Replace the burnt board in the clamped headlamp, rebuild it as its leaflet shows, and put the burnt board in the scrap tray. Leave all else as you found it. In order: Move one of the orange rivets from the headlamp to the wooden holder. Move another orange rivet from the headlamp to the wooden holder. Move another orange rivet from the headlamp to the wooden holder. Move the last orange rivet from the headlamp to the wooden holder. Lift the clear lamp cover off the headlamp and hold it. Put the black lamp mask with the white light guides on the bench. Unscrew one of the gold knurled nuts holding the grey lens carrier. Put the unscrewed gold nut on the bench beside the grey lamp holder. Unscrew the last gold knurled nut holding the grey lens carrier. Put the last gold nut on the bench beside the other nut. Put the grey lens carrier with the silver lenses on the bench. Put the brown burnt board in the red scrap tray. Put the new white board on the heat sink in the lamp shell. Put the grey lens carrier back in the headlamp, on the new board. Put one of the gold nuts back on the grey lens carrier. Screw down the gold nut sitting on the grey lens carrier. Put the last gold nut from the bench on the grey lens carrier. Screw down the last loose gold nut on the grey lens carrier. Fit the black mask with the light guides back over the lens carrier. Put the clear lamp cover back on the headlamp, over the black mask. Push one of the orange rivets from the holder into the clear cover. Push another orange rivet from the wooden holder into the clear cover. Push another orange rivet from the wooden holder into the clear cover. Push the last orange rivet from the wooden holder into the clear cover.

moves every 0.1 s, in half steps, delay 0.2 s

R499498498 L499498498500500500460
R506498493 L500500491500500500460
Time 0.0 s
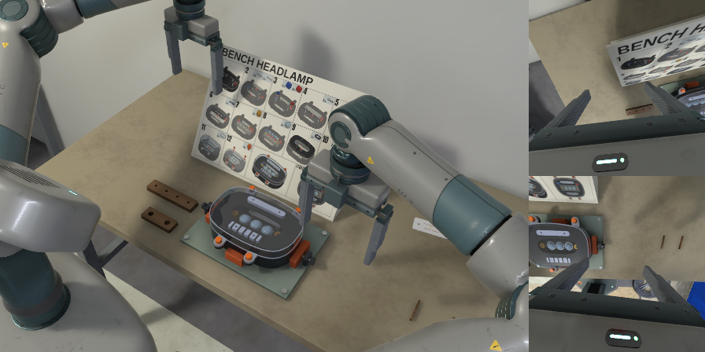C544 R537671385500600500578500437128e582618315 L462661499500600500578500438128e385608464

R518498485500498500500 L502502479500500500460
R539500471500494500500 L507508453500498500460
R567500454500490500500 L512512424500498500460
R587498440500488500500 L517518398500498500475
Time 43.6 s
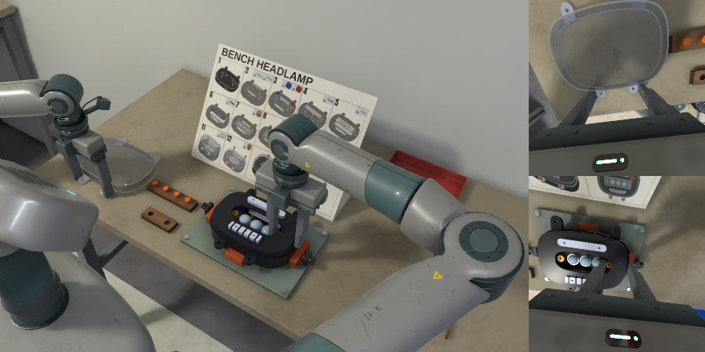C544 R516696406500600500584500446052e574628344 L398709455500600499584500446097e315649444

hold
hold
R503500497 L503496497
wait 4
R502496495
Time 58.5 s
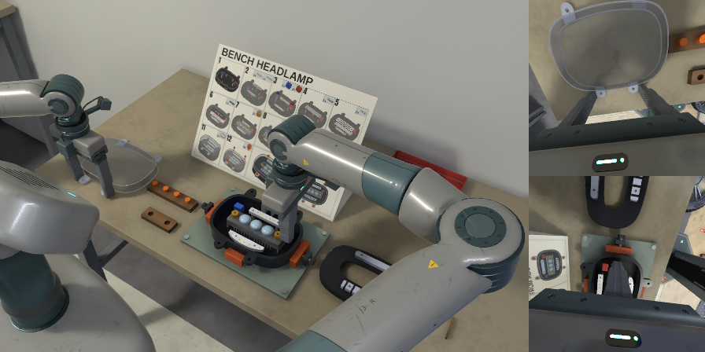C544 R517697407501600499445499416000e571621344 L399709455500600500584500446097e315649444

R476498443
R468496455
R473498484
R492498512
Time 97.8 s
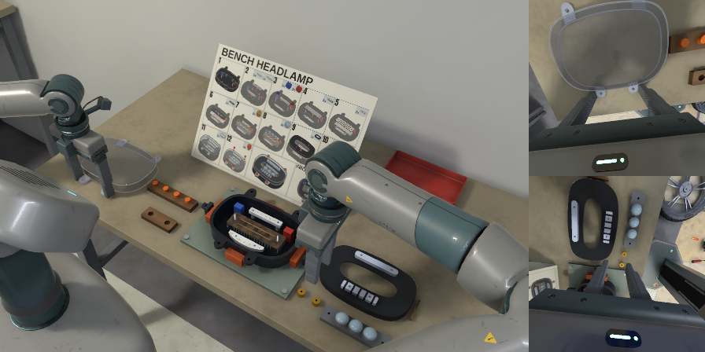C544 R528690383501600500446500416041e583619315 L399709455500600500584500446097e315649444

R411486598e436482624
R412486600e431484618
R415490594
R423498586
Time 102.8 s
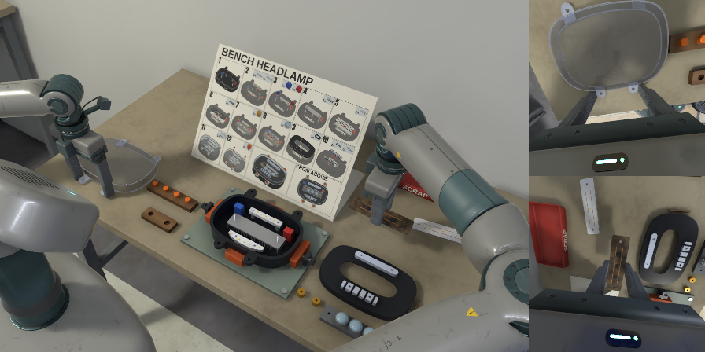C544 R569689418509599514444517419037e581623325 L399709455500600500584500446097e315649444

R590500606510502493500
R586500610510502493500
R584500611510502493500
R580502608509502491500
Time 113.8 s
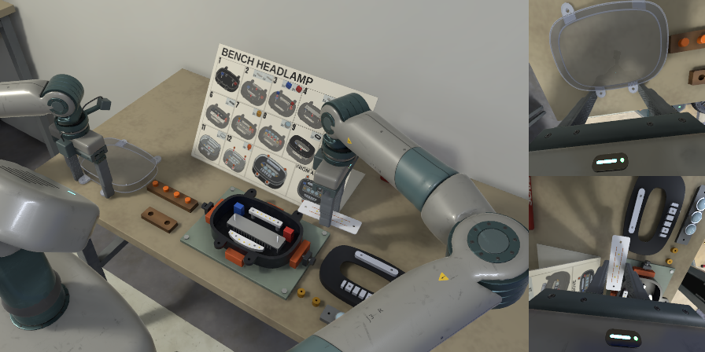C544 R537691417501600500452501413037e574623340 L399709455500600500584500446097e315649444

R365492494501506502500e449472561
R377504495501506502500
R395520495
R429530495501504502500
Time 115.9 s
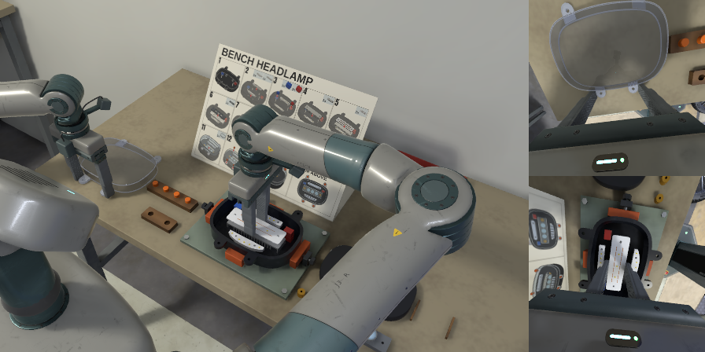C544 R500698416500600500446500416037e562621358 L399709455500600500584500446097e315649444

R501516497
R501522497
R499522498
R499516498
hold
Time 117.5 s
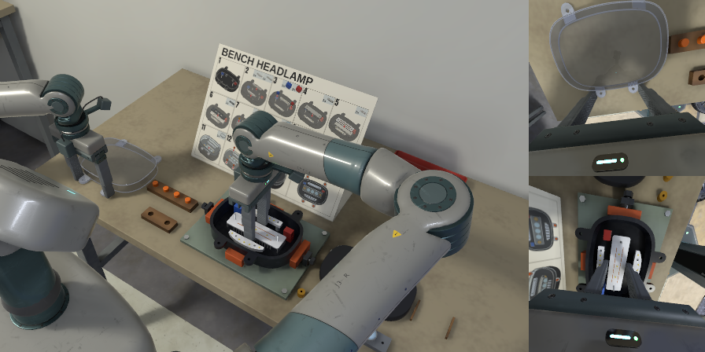C544 R500702416500600500446500416041e562623359 L399709455500600500584500446097e315649444

R536434455e526464446
R562460428e550478418
R578484407
R586500399
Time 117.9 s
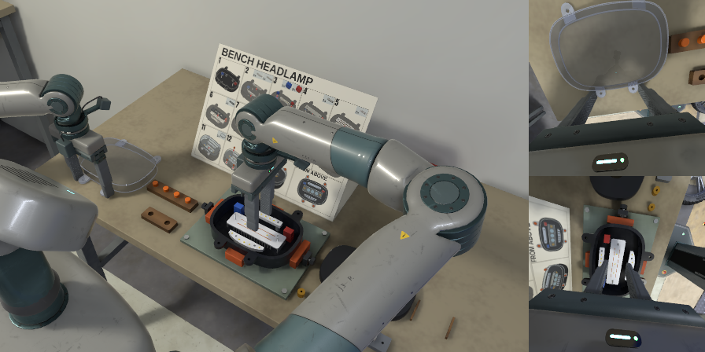C544 R503690412500600500446500416041e563617354 L399709455500600500584500446097e315649444

R589508396
R588510394
R588510394e558522372
R588510394e550522369
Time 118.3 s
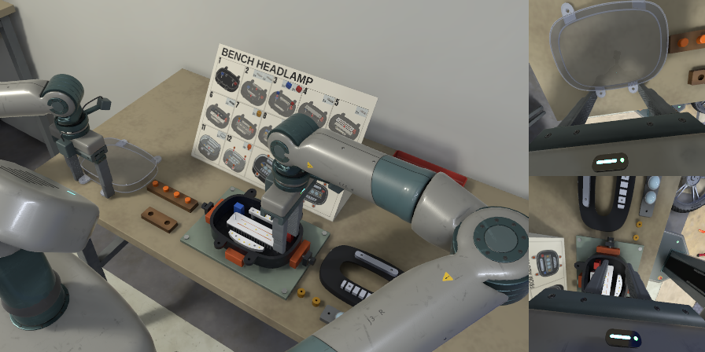C544 R515689398500600501446500416041e574617337 L399709455500600500584500446097e315649444

R590510393e542526366
R590510393e536532363
R590510395e530538359
R582518401e522542367
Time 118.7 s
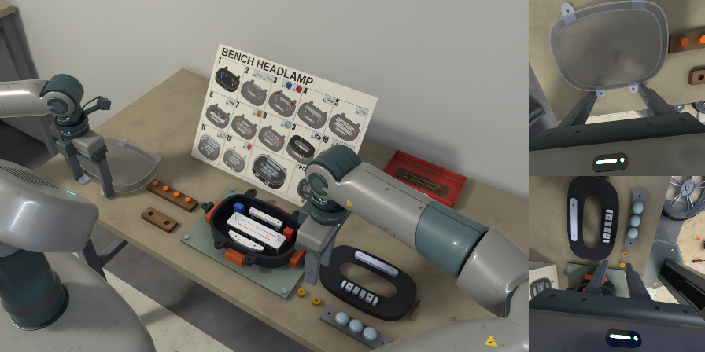C544 R532692379500600501446500416041e583621315 L399709455500600500584500446097e315649444

R574530411e515544383
R555540433
R532540459
R514530483
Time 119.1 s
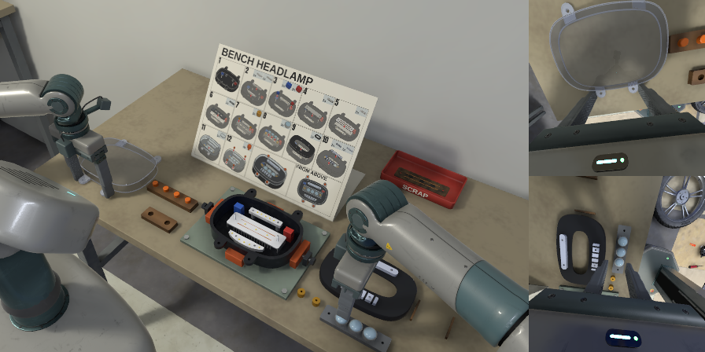C544 R545695364499600501446500416041e588628292 L399709455500600500584500446097e315649444

R504518494
R501508497
hold
hold
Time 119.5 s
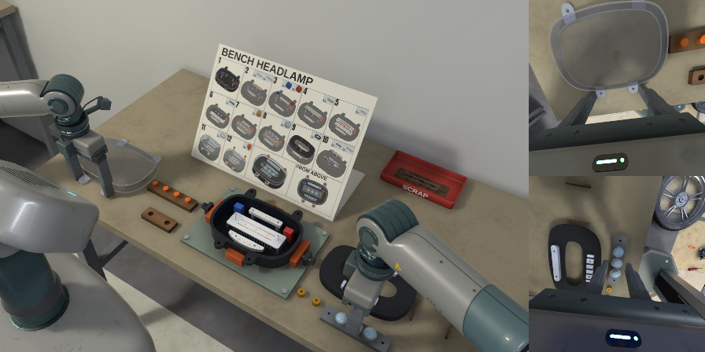C544 R548700361500600500446500416041e588632286 L399709455500600500584500446097e315649444

hold
R499508498500500500505
R499516498
R499530498
R499538498
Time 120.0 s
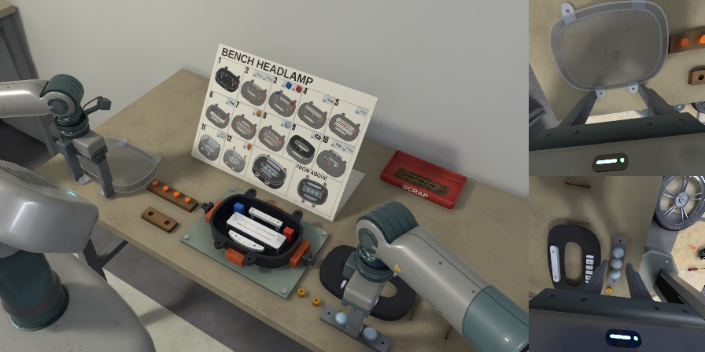C544 R548701360500600500446500416046e589633286 L399709455500600500584500446097e315649444

R499538498
R498530496
R499518498
hold
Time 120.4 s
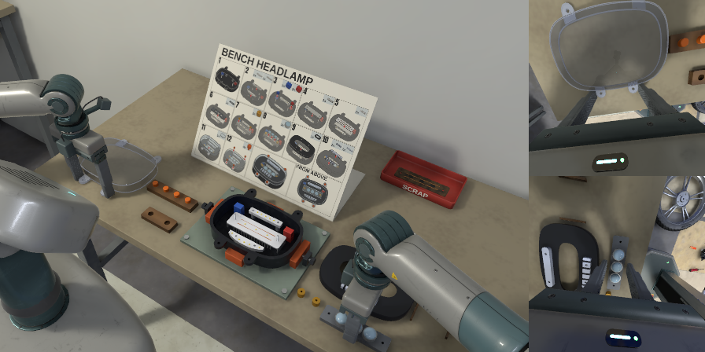C544 R548706360500600500446499416046e589636286 L399709455500600500584500446097e315649444

hold
hold
hold
R501498497502500499460
R501498497502500499460
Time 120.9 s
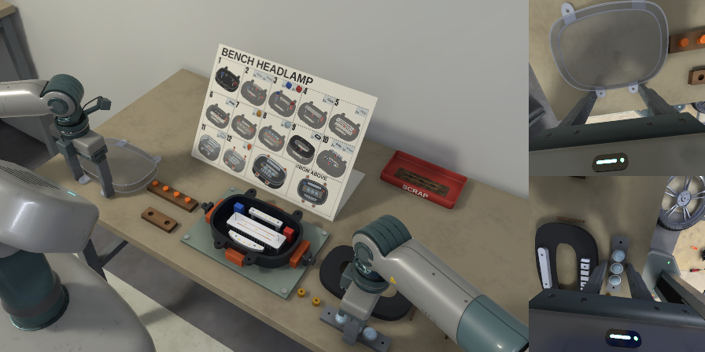C544 R548709360500600500446500416046e589637286 L399709455500600500584500446097e315649444

R499498498500500500460
hold
hold
hold
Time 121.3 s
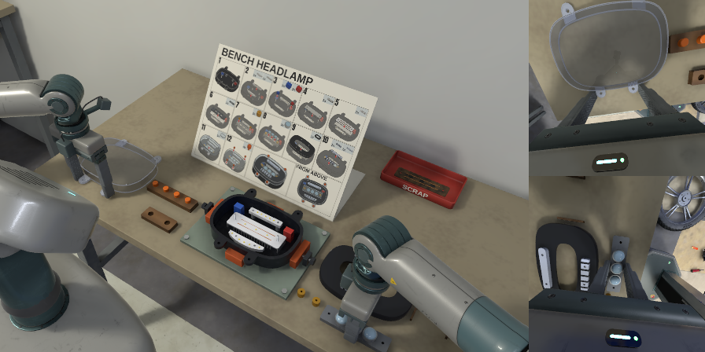C544 R548709360500600500446500416033e589637286 L399709455500600500584500446097e315649444

R501484497
R497468499
R488444512e495464518
R472428530e493452543
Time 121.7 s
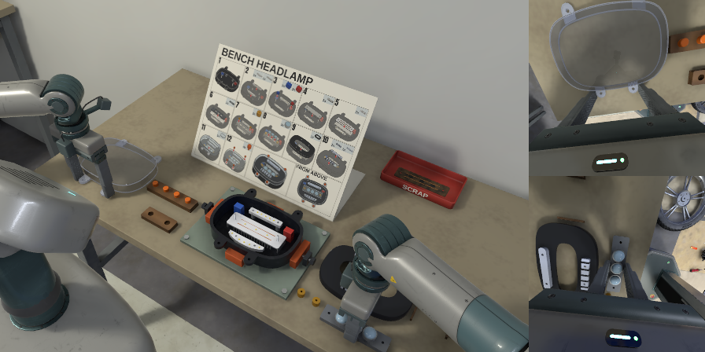C544 R548708360500600500446500416033e589637286 L399709455500600500584500446097e315649444

R448432559e487440587
R426448582
R412466600
R404472608
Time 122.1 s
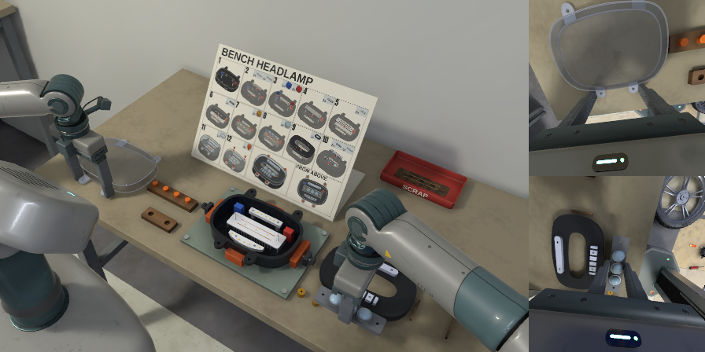C544 R543698366500600500446500416033e588630292 L399709455500600500584500446097e315649444

R402474609e457462652
R401476607e449464644
R403474606e441466639
R403476606e434472634
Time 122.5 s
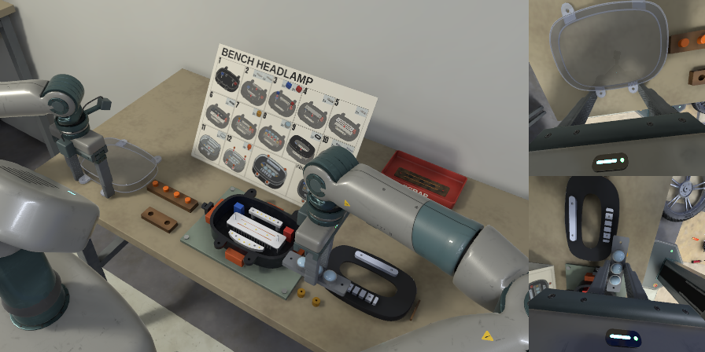C544 R528693384500600499446499416033e583623317 L399709455500600500584500446097e315649444

R404474608
R406480607
R413496597
R427518580
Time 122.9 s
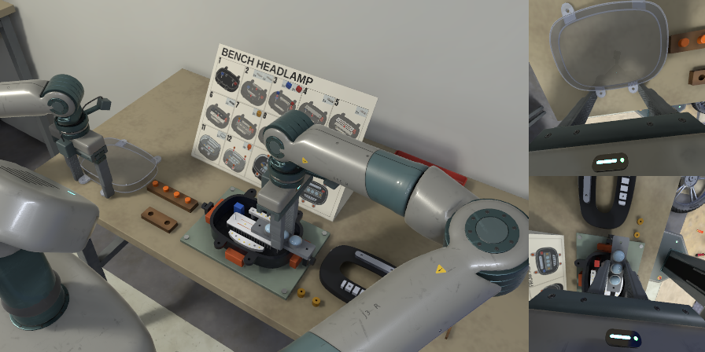C544 R512689402500600499446499416033e573617340 L399709455500600500584500446097e315649444

R451534551
R476538524
R493528508
hold
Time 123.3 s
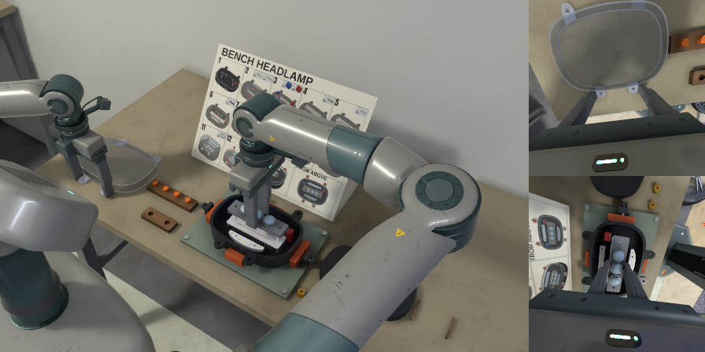C544 R501691414500600499446499416033e562618356 L399709455500600500584500446097e315649444

R501504497
hold
hold
hold
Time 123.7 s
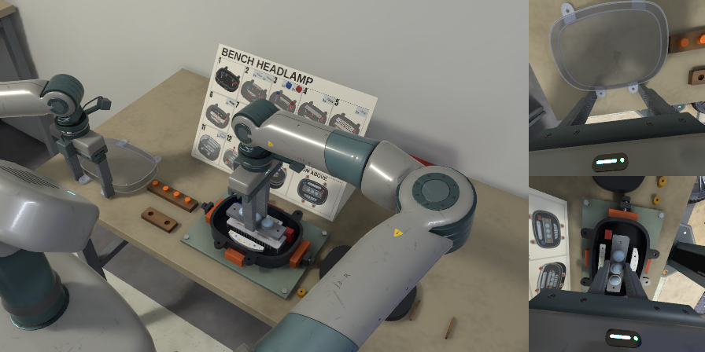C544 R500695416500600500446500416033e562620358 L399709455500600500584500446097e315649444

hold
R501500497
R500504496502500499500
R500510496
R500514496
hold
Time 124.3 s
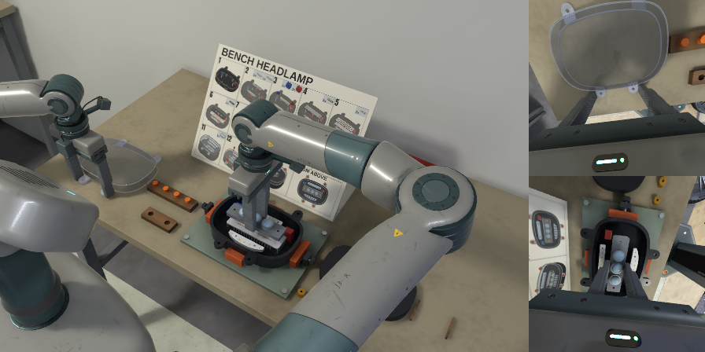C544 R500695416500600500446500416033e562620358 L399709455500600500584500446097e315649444

hold
R499500498
hold
hold
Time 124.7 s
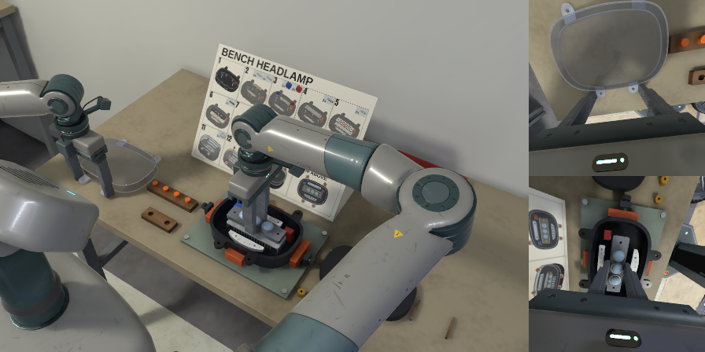C544 R500697415500600500446500416033e562621358 L399709455500600500584500446097e315649444

R501506497e497500503
R501512497
R501518497
R501520497
hold
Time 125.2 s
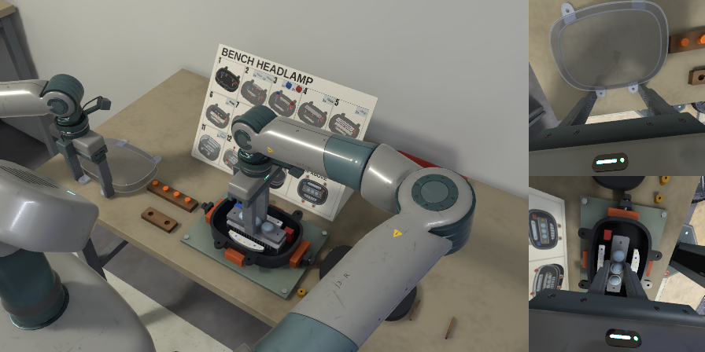C544 R500698416500600500446500416033e562621358 L399709455500600500584500446097e315649444

hold
hold
R499502498500500500510
R499502498500500500505
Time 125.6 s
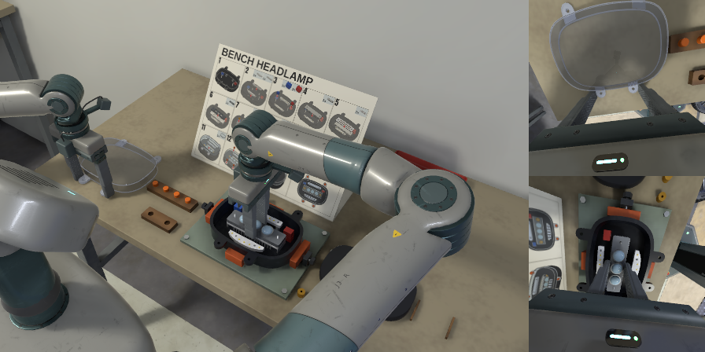C544 R500701416500600500446500416033e562622358 L399709455500600500584500446097e315649444

hold
hold
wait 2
R500496496
R500486496
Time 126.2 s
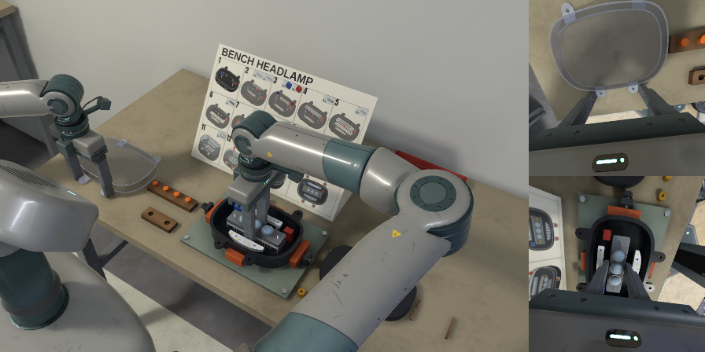C544 R500701416500600500446500416038e562623359 L399709455500600500584500446097e315649444

R500472496
R501446497
R504426494
R516422477
R534432454
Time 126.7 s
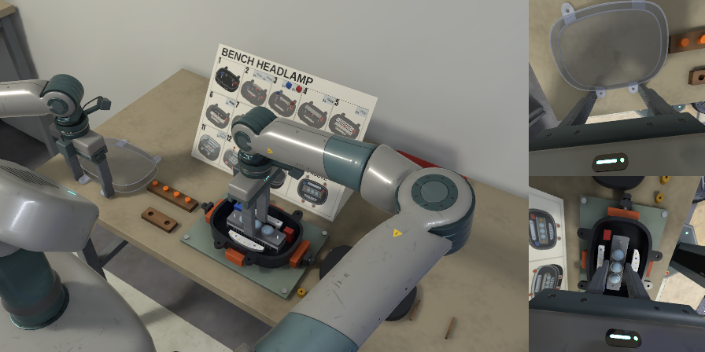C544 R500698416500600500446500416038e562621358 L399709455500600500584500446097e315649444

R554462425e545480425
R568486407e559494407
R575506395e565508398
R579514394e566518390
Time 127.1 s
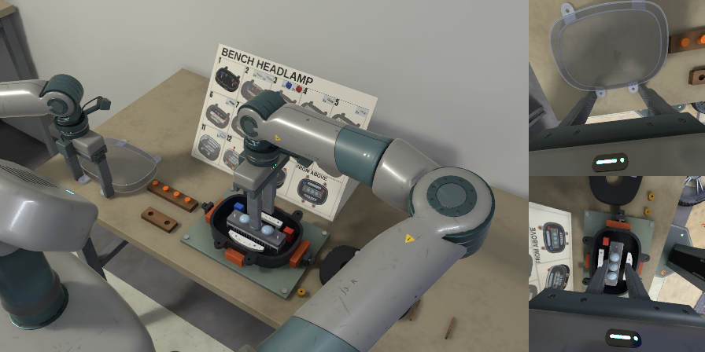C544 R504687410500600501446501416038e565615350 L399709455500600500584500446097e315649444

R578516392e562524386
R578518392e556528382
R575522395e551532380
R571530401e544536385
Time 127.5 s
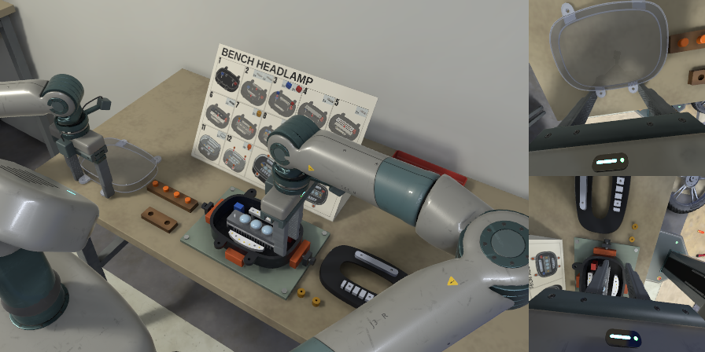C544 R517688393500600501446501416038e576617332 L399709455500600500584500446097e315649444

R554550425
R533568452
R515566475
R506550489
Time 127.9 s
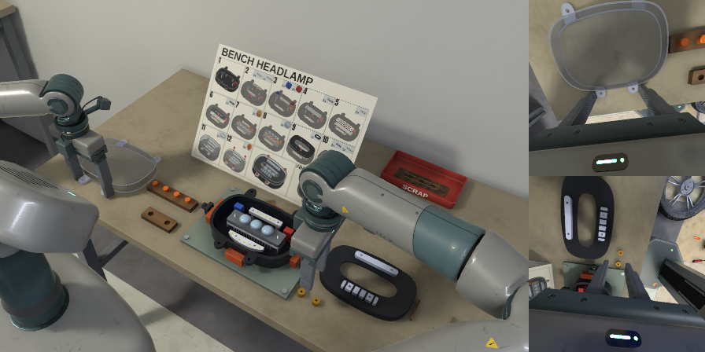C544 R529693378500600501446501416038e584622313 L399709455500600500584500446097e315649444

R502528495
R501514497
hold
hold
